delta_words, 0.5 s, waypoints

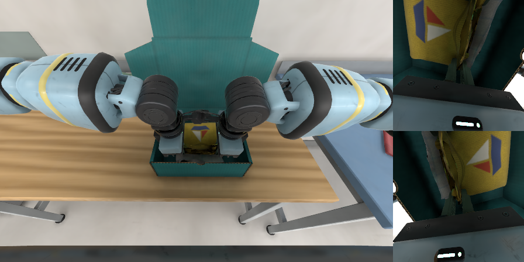R 71 359 231, -8 98 17, 0 -17 99, 16. L -49 361 232, 10 98 14, 0 14 -99, 11. Base. Head 0 50. Camera 401, 0 77 64, 100 0 0

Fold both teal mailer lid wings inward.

R up 3 near 11 tipnear 4 open 22 L left 1 up 4 near 11 tipnear 4 open 27 B500500500
